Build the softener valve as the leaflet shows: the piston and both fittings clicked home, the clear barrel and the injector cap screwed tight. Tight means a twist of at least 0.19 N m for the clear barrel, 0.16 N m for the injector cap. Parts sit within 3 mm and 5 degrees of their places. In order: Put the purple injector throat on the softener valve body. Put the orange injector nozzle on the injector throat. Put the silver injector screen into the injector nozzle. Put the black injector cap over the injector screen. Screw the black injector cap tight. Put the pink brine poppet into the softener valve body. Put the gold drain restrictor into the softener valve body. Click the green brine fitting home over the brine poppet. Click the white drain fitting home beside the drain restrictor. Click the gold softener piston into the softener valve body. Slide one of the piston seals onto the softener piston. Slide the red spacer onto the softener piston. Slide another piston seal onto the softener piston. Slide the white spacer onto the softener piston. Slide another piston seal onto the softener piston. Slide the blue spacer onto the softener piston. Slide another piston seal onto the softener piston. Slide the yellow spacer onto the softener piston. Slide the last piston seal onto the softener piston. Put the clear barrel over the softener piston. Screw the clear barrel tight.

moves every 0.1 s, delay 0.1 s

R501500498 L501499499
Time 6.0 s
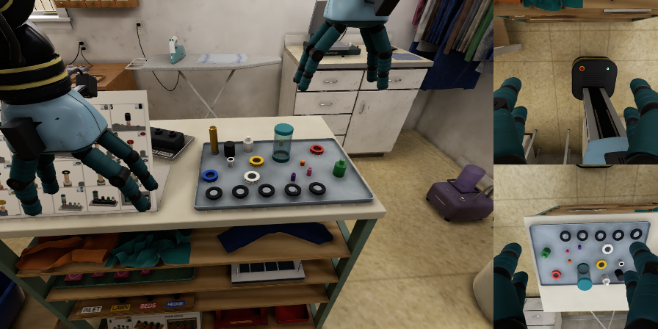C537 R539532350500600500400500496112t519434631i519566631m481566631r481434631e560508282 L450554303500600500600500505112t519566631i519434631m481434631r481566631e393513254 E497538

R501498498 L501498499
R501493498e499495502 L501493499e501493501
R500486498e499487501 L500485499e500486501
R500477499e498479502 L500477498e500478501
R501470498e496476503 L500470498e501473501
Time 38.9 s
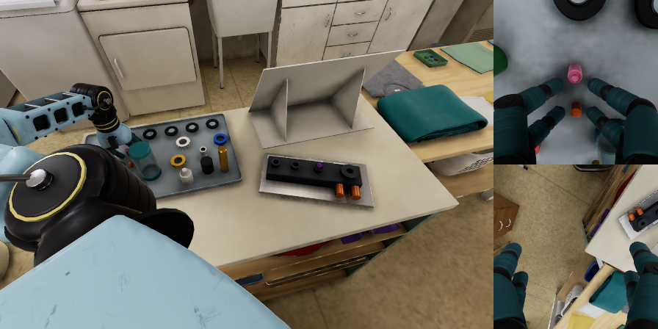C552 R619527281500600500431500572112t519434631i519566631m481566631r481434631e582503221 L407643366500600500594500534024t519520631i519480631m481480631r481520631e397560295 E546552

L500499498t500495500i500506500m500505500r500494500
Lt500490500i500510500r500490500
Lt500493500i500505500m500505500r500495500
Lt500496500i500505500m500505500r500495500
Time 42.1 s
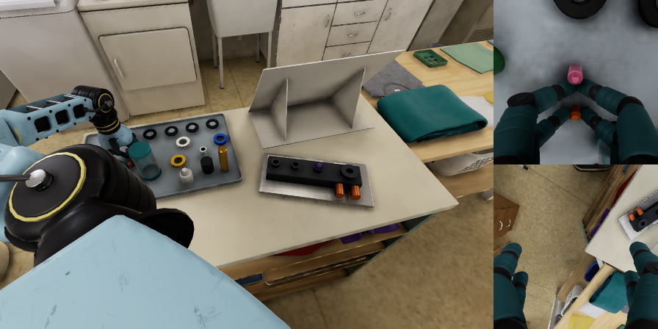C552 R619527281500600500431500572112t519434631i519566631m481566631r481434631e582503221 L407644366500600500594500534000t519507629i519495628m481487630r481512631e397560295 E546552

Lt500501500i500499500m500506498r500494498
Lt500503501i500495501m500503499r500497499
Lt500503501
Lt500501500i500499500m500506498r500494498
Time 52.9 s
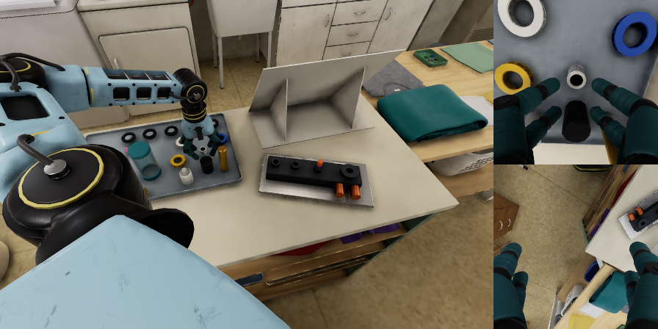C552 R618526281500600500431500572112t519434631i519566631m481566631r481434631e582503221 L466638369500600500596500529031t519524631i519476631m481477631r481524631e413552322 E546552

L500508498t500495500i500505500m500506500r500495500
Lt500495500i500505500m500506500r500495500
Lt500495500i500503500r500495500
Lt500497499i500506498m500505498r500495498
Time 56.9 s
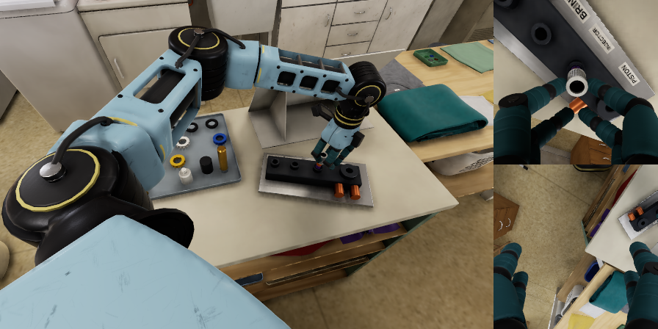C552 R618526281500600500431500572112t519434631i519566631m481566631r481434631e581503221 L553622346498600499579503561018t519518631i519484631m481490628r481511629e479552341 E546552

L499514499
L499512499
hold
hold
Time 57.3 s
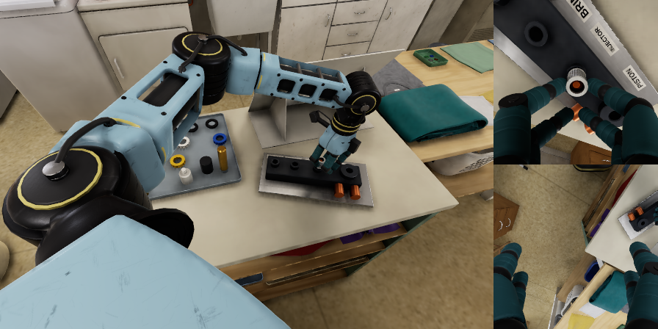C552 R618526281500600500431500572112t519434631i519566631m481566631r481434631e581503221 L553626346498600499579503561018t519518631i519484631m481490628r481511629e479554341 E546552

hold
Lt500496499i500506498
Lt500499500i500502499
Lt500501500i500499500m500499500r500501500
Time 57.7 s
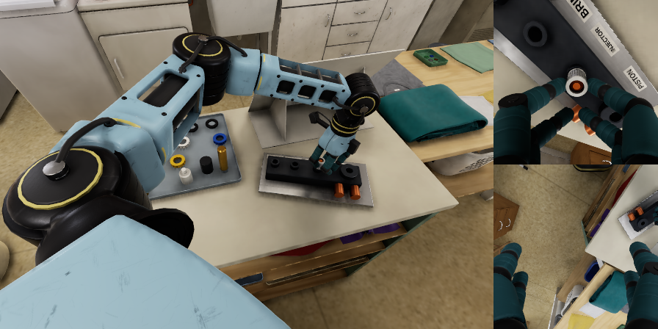C552 R618526281500600500431500572112t519434631i519566631m481566631r481434631e581503221 L553626346498600499579502561018t519518631i519483631m481490628r481511629e479554341 E546552

Lt500503500i500497500m500497500r500503500
Lt500505500i500495500m500494500r500506500
Lt500506500i500493500m500490502r500509502
Lt500503500i500495500m500490502r500509502
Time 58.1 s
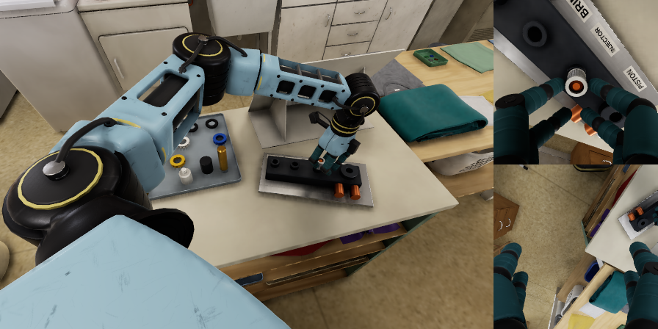C552 R618526281500600500431500572112t519434631i519566631m481566631r481434631e581503221 L553626346498600499579502561028t519523631i519479631m481485629r481516629e479554341 E546552

Lm500492502r500507502
L499498499m500495501
L498488499r500503501
L495476500500498500500t500501500i500499500m500496501r500504501
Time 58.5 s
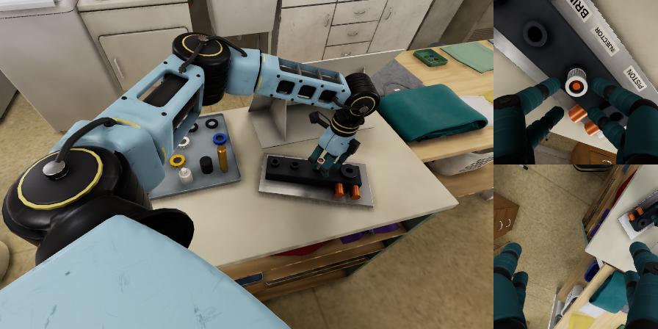C552 R618526281500600500431500572112t519434631i519566631m481566631r481434631e581503221 L553625346498600499579502561032t519524631i519476631m481478631r481522631e479553341 E546552

L478467502500493500500r500503500
L459465504500488500500i500499500
L441469507500483500500m500499500
L430474509500479500500
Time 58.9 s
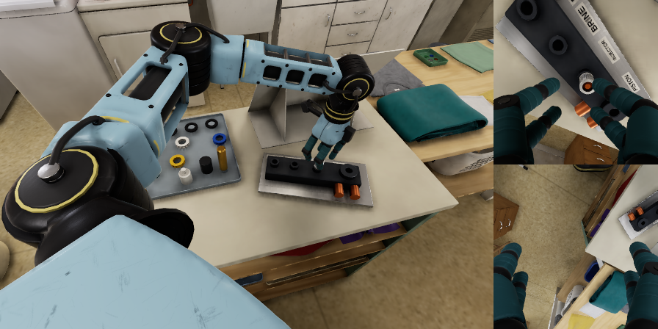C552 R618526281500600500431500572112t519434631i519566631m481566631r481434631e581503221 L542615348499600499572501570034t519525631i519475631m481475631r481525631e466549343 E546552

L425479509500478500500
L424481509500477500500
L424482509499477501500
L424481509499477501500
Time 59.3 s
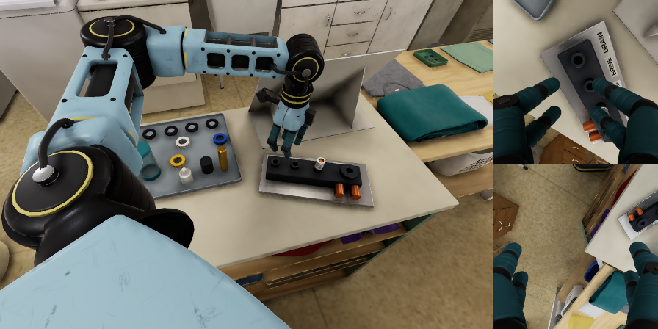C552 R618526281500600500431500572112t519434631i519566631m481566631r481434631e582503221 L518608351500600500552500586034t519525631i519475631m481475631r481525631e442548340 E546552

L424481509500477501500
L424482509500477501500
L424487509500477501500
L424496509500477501500
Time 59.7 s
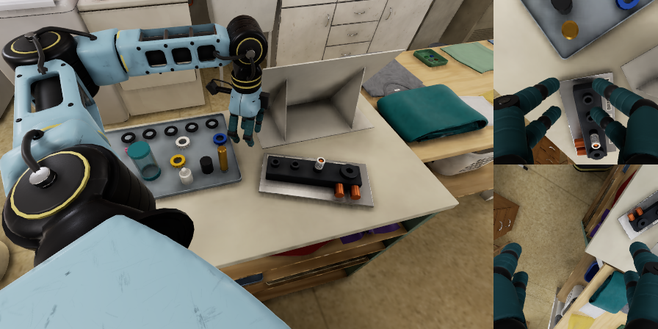C552 R618526281500600500431500572112t519434631i519566631m481566631r481434631e582503221 L493602355501600500528500596034t519525631i519475631m481475631r481525631e421550329 E546552

L430513508500478501500
L438532507500481501500e467510463
Re500500501 L455549505500486502500e479509475
L471557503500492501500
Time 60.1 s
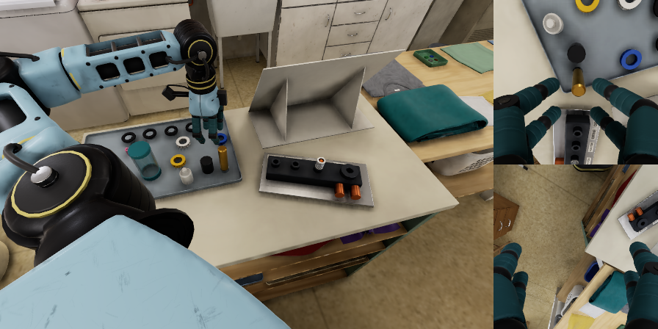C552 R618526281500600500431500572112t519434631i519566631m481566631r481434631e582503221 L473610358501600500506500600034t519525631i519475631m481475631r481525631e408553317 E546552

L486551500500496501500
L494540499
L498524498
hold
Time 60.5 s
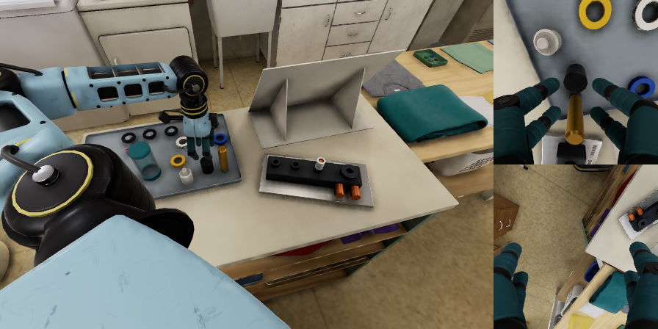C552 R618527281500600500431500572112t519434631i519566631m481566631r481434631e582503221 L469626358500600499502501600034t519525631i519475631m481475631r481525631e407553316 E546552

hold
hold
hold
hold
L500511499
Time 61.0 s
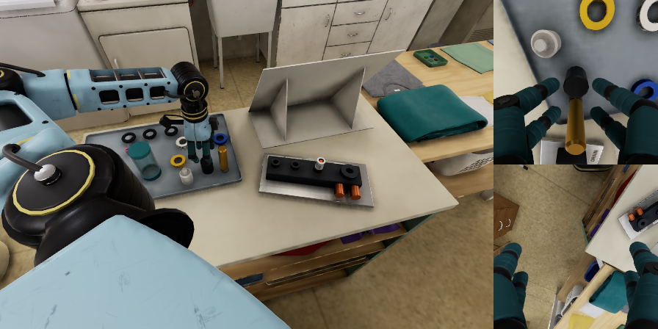C552 R618527281500600500431500572112t519434631i519566631m481566631r481434631e582503221 L469627358500600500502500600034t519525631i519475631m481475631r481525631e407553316 E546552

L501523499
L501529499
L500526499501500500500t500494500i500506500m500506500r500494500
L500517499t500488500i500512500m500512500r500488500
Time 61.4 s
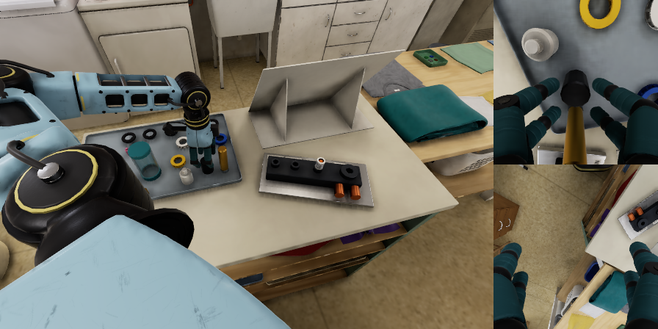C552 R618527281500600500431500572112t519434631i519566631m481566631r481434631e582503221 L469635358500600499502501600032t519524631i519476631m481476631r481524631e409553319 E546552

Lt500488500i500512500m500512500
Lt500497500i500503500m500503500r500497500
Lt500495497i500509496m500509496r500492496
Lt500487493i500522489m500522489r500479490
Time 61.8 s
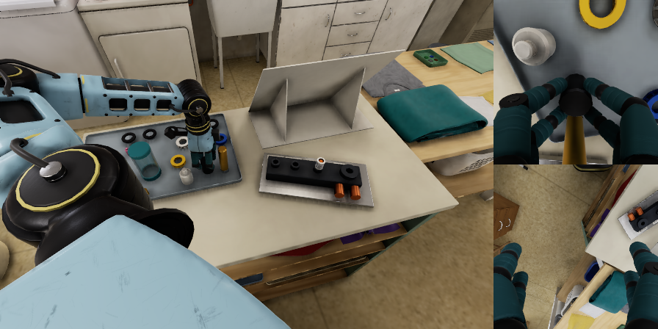C552 R618527281500600500431500572112t519434631i519566631m481566631r481434631e582503221 L469637359500600500502500600016t519516631i519483631m481483631r481517631e410553319 E546552

Lt500479489i500532481m500532481r500469482
Lt500482491m500529483
L500497498t499481491i500530483m500529484r500469483
L500486498m500527484r500470483
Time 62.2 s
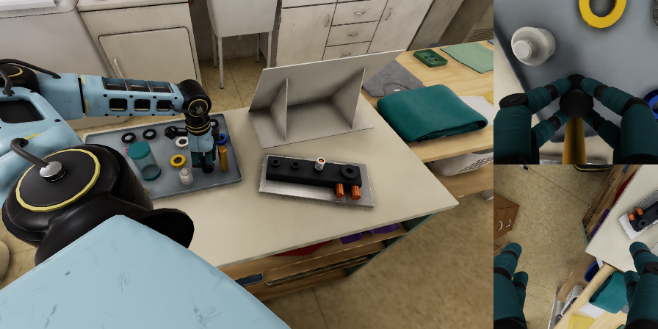C552 R618527281500600500431500572112t519434631i519566631m481566631r481434631e582503221 L469637358500600500502500600009t520512629i519487629m481488629r481514629e410553319 E546552

L500471498
L500452499
L501437499e493503490
L506426498
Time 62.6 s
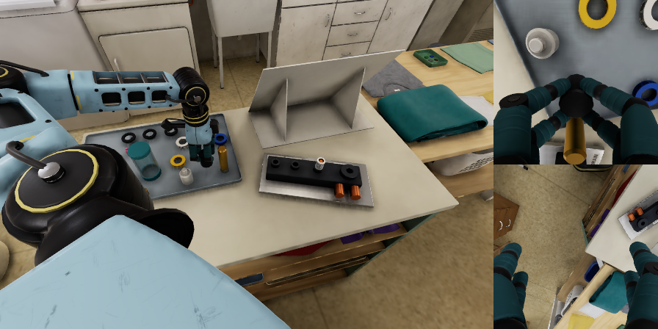C552 R618527281500600500431500572112t519434631i519566631m481566631r481434631e582503221 L469624359500600501502499600009t520512629i519487630m481488629r481513629e407553316 E546552

L514423497
L527428495499499501500
L543438494499498501500
L559456493499497500500
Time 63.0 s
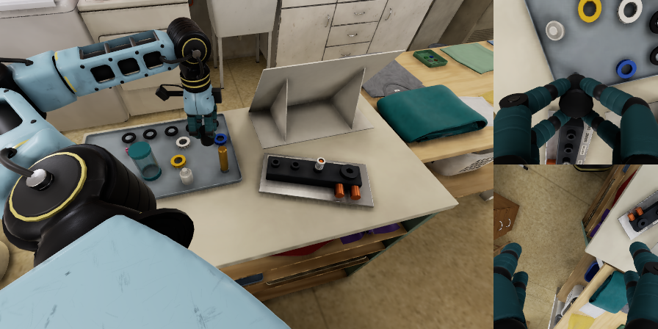C552 R618527281500600500431500572112t519434631i519566631m481566631r481434631e582503221 L477600358500600501501499600009t520512629i519487630m481488629r481513629e411552320 E546552

L571475491500497500500
L577494490500497500500
L579508489500497500500
L579516489e566489533
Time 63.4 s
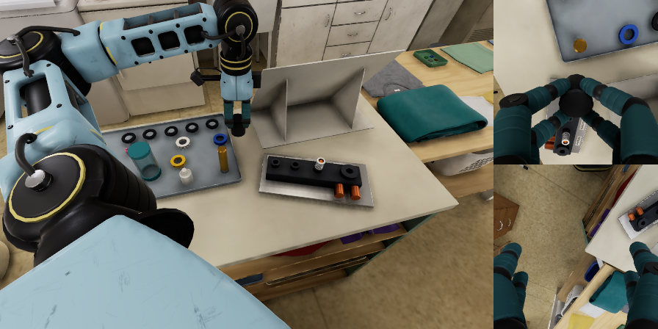C552 R618527281500600500431500572112t519434631i519566631m481566631r481434631e582503221 L500596355499600500498500600009t520512629i519487630m481488629r481513629e428548334 E546552

L579520489500497499500
L578522490
L578523490501497499500
L576523490501497498500t498483492i501530482m501527484r501471483
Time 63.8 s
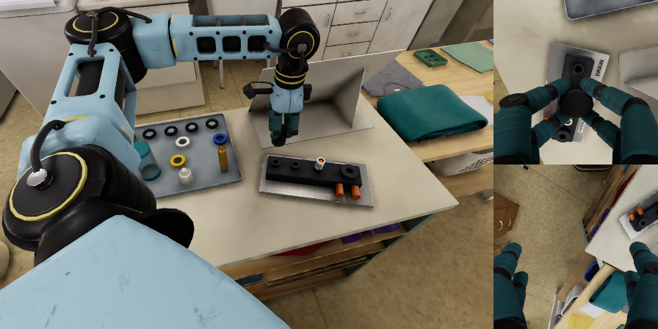C552 R618526281500600500431500572112t519434631i519566631m481566631r481434631e581503221 L526603353498600500495500600009t520512629i519487630m481488629r481513629e451545342 E546552

L572521490501497498500
L558517492
L544512493
L525507496501499499500
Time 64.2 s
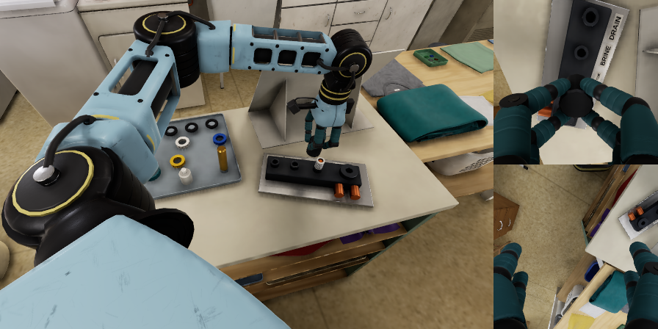C552 R618527281500600500431500572112t519434631i519566631m481566631r481434631e581502220 L546609350499600500492500600009t520512629i519487630m481488629r481513629e471547342 E546552

L512503497
hold
Li501530482m501527484r501471483
Li501530482m501527484r501471483
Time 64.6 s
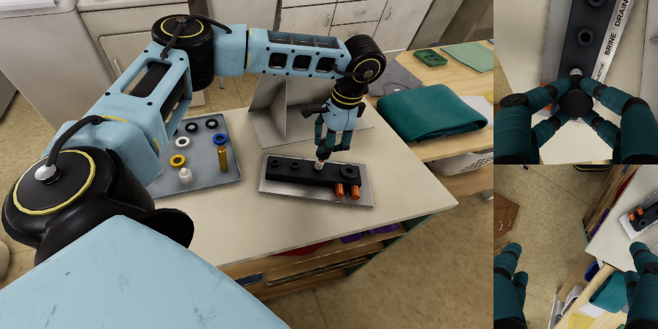C552 R618526281500600500431500572112t519434631i519566631m481566631r481434631e581503220 L550610350499600500492500600009t520512629i519487630m481488629r481513629e474548342 E546552

L500500499500500499500i501530482m501527484r501471483
Li501530482m501527484r501471483
Li501530482m501527484r501471483
L499499499i501530482m501527484r501471483
Li501530482m502527484r501471483
Li502530482m502527484r502471483
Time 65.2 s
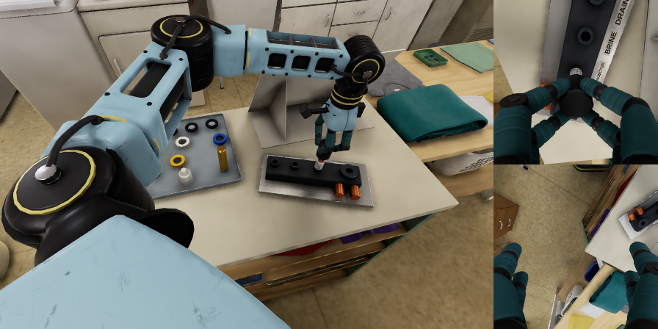C552 R618526281500600500431500572112t519434631i519566631m481566631r481434631e581503221 L550610350500600500492500600009t520512629i519487630m481488629r481513629e474548342 E546552

L498499499i502530482m502527484r502471483
Li502530482m502527484r502471483
Li502530482m502527484r502471483
Li502530482m502527484r502471483
Li502530482m502527484r502471483
Li502530482m502527484r502471483
Li502530482m502527484r502471483
L500503499i502530482m502527484r502471483
L500511499i502530482m502527484r502471483
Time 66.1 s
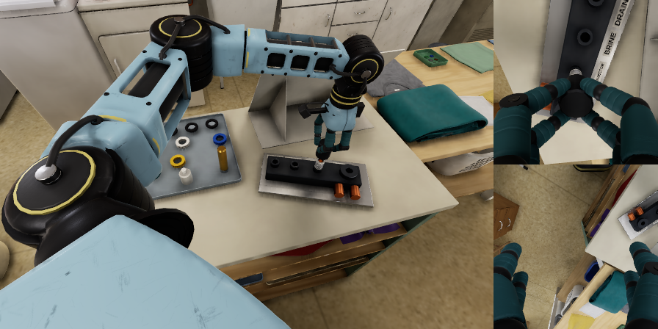C552 R618526281500600500431500572112t519434631i519566631m481566631r481434631e581503221 L549610350500600500492500600009t520512629i519487630m481488629r481513629e473548342 E546552

L500516498i502530482m502527484r502471483
L500517498i502530482m502527484r502471483
L499516498i502530482m502527484r502471483
L499515498i502530482m502527484r502471483
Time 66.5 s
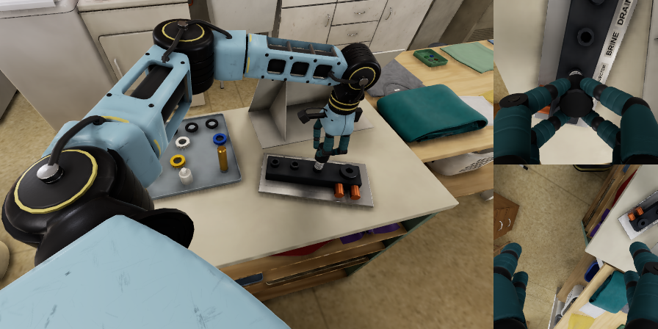C552 R618526281500600500431500572112t519434631i519566631m481566631r481434631e581503221 L550615350500600500492500600009t520512629i519487630m481488629r481513629e474550342 E546552

L499514499i502530482m502527484r502471483
L499514499i502530482m502527484r502471483
L499514499i502530482m502527484r502471483
L500513499i502530482m502527484r502471483
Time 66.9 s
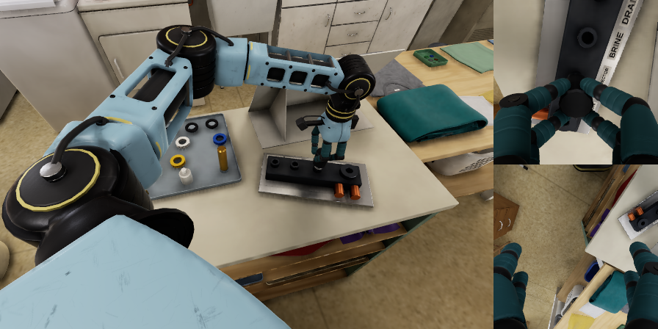C552 R618526281500600500431500572112t519434631i519566631m481566631r481434631e581503221 L549620350500600500492500600009t520512629i519487630m481488629r481513629e474552342 E546552

L500510498i502530482m502527484r502471483
Li502530482m502527484r502471483
L499502499i502530482m502527484r502471483
Li502530482m503527484r502471483
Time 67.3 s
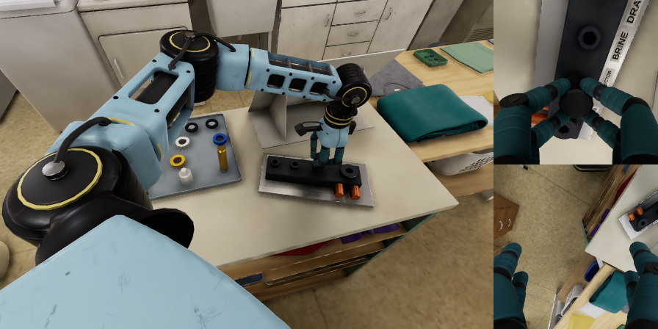C552 R618526281500600500431500572112t519434631i519566631m481566631r481434631e581503221 L550623350500600500492500600009t520512629i519487630m481488629r481513629e475553342 E546552

Lt498484493i503530482m503527484r503471483
Li503530482m503527484r503471483
L499501499500504500500i503530482m503527485r503471483
L499501499500522500500i503530482m503527484r503471483e504497500
Re500502503 L499501499500544500500i503530482m503527485r503471483
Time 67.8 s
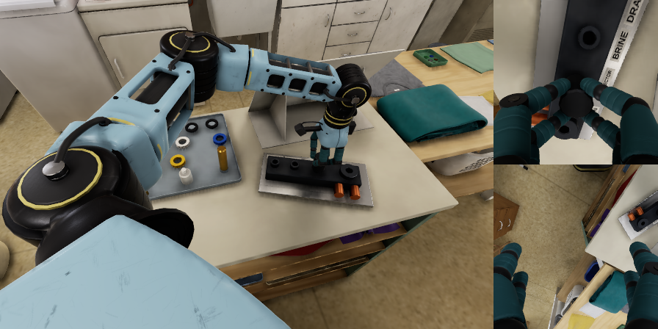C552 R618526281500600500431500572112t519434631i519566631m481566631r481434631e581503221 L550623350500600500498500600009t520512629i519487630m481488629r481513629e475553342 E546552

L499501500500561500500i503530482m503527485r503471483
L499501500500568500500i503530482m503527485r503471483
L499501500500571500500i503530482m503527485r503471483
L499501500500571500500i503530482m503527485r503471483
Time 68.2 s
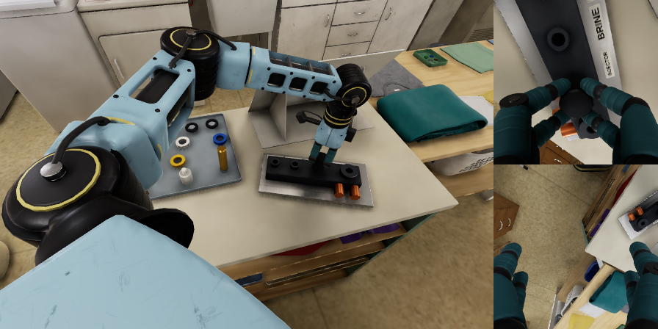C552 R618526281500600500431500572112t519434631i519566631m481566631r481434631e581503221 L550623350500600500564500577009t520512629i519487630m481488629r481513629e475552342 E546552

L499501500500572500500i503530482m503527485r503471483
L500501500500571499500i503530481m503527484r503471482
L500501500500572499500i503530481m503527484r503471482
L500501500500571500500i503530481m503527484r503471482
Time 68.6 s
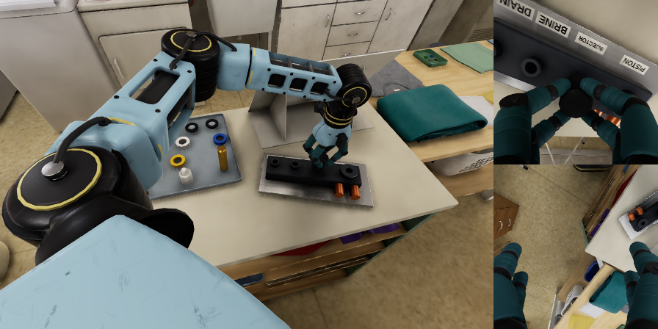C552 R618526281500600500431500572112t519434631i519566631m481566631r481434631e581503221 L550624350500600500600500506009t520512629i519487629m481488629r481513629e475553342 E546552

L500501500500572500500i503530482m503527484r503471483
L500501500500571500500i503530482m503527484r503471482
L500501500500572500500t497484492i503530482m503527484r503471482
L500501500500571500500i503530482m503527484r503471482e504497500
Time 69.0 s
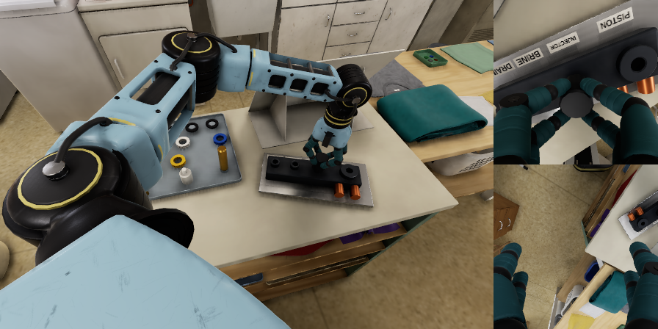C552 R618527281500600500431500572112t519434631i519566631m481566631r481434631e581503221 L550624350499600500573501432009t519512629i519487629m481488629r481513629e475553342 E546552

Re501502502 L501501500500572500500i503530482m503527484r503471482
L501501499500571500500i503530482m503527484r503471482
L501501499500572500500i503530482m503527484r503471482
L501501499500572500500i503530482m503527484r503471482
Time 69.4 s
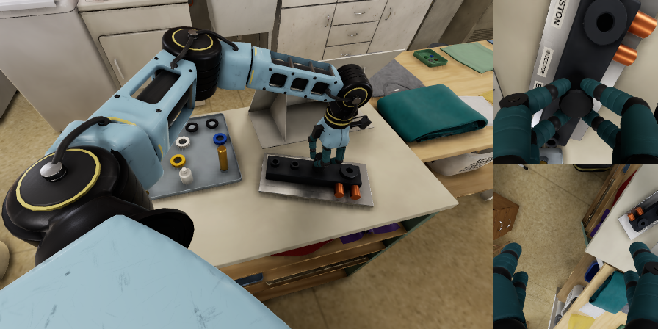C552 R618527281500600500431500572112t519434631i519566631m481566631r481434631e582503221 L550624350499600501501501400009t519512629i519487629m481488629r481513629e476552342 E546552

L500501499500572500500i503530482m503527484r503471482
L500501499500571500500i503530482m503527484r503471482
L500501499500571500500i503530482m503527484r503471482
L500501499500568500500i503530482m503527484r503471482
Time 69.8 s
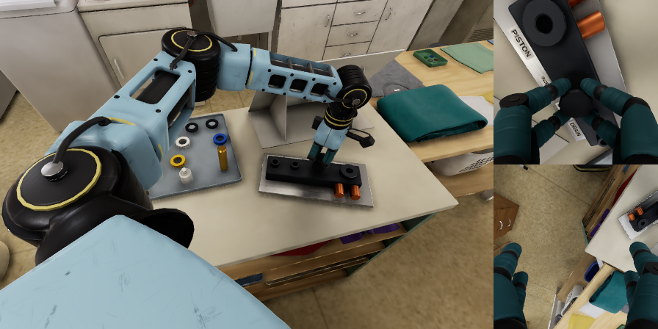C552 R618527281500600500431500572112t519434631i519566631m481566631r481434631e581503221 L550624350500600501428501430009t519512629i519487629m481488629r481513629e475553342 E546552

L500501499500549500500i503530482m503527484r503471482
L500501499500527500500i503530482m503527484r503471482
Li503530482m504527484r503471482
Li503530482m504527484r503471482
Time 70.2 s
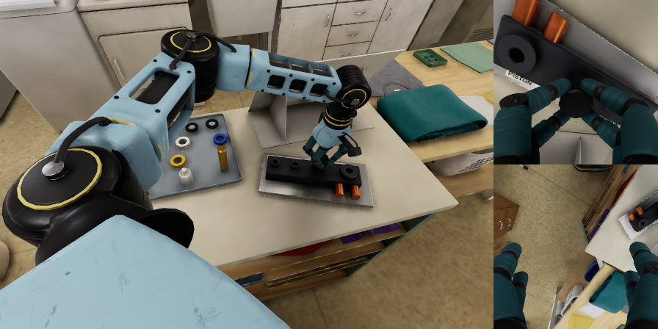C552 R618526281500600500431500572112t519434631i519566631m481566631r481434631e581503221 L550624350500600501406501466009t519512629i519487629m481488629r481513629e475553342 E546552

Li503530482m504527484r503471482
Li503530482m504527484r503471482
Lt499491497i502516493m502515494r502484493
Lt500501500i500501500m500501500r500501500
Lt500502500i500498500m500498500r500502500
Lt500504500i500496500m500496500r500503500
Lt499506500i500494500m500492500r500505500
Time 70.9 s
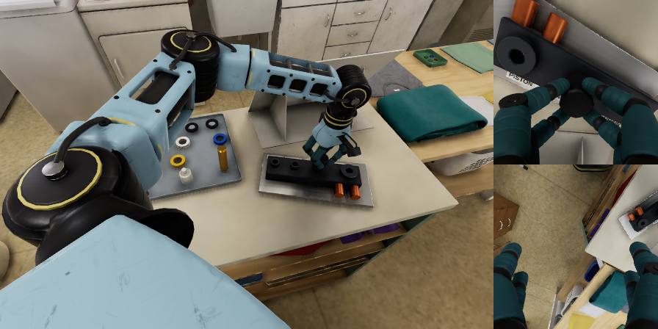C552 R618527281500600500431500572112t519434631i519566631m481566631r481434631e581503221 L550624350500600501406501467014t520515629i519485630m481486630r481516630e475553342 E546552

Lt499508501i500492501m500490501r500508501
Lt499509502i500492501m500490501r500509502
Li500496501m500495501
L499498499500488500500t500502501m500499501r500502501
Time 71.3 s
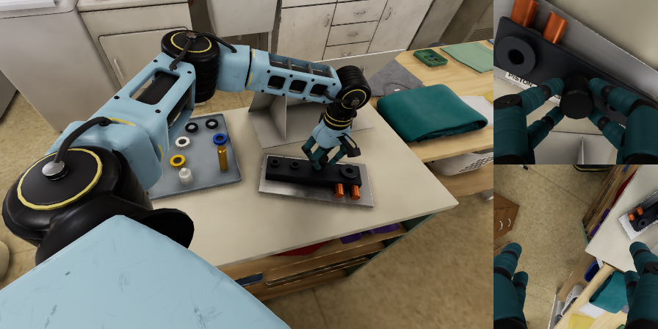C552 R618527281500600500431500572112t519434631i519566631m481566631r481434631e581503220 L550624350500600501406500467030t519524631i519477631m481477631r481523631e475553342 E546552

L499497499500465500500t500499500r500499500
L499497499500443500500
L499498499500431500500
L499498499500426500500e503497500
